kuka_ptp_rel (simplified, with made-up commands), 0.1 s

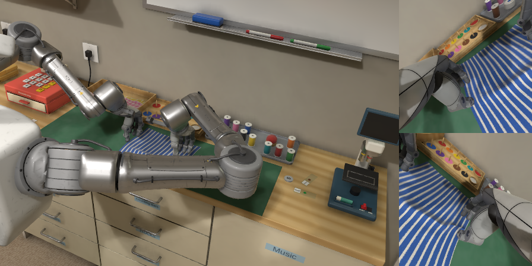R joints 55 75 -52 114 -118 68 -128, 570 -280 46, -8 0 -100, 100 5 -8, 35, tips 14 25 134, 25 77 135, 7 76 135, -11 77 132. L joints 97 29 -99 115 56 -73 113, 577 -79 46, -8 0 -100, -100 5 8, 35, tips 14 -25 134, 25 -76 135, 6 -76 135, -12 -77 132. Torso joints 608. Base. Camera -388 -719 851, 77 30 -56, 40 -91 7

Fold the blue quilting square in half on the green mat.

R: PTP_REL {A1 0.23, A2 -0.29, A3 -0.15, A4 -1.10, A5 1.00, A6 0.32, A7 -0.78}
R: GRIP(53.9)
R: SET_thumb({thumb_x -0.5, thumb_y -3.2, thumb_z 0.0})
R: SET_index({index_x 0.0, index_y 3.4, index_z 0.0})
R: SET_middle({middle_x 0.0, middle_y 3.4, middle_z 0.0})
R: SET_ring({ring_x 0.0, ring_y 3.5, ring_z 0.0})
L: PTP_REL {A1 0.09, A2 -0.09, A3 0.44, A4 -0.73, A5 1.53, A6 0.39, A7 -1.14}
L: GRIP(53.7)
L: SET_thumb({thumb_x -0.5, thumb_y 3.3, thumb_z -0.1})
L: SET_index({index_x 0.0, index_y -3.4, index_z 0.0})
L: SET_middle({middle_x 0.0, middle_y -3.4, middle_z 0.0})
L: SET_ring({ring_x 0.0, ring_y -3.4, ring_z 0.0})
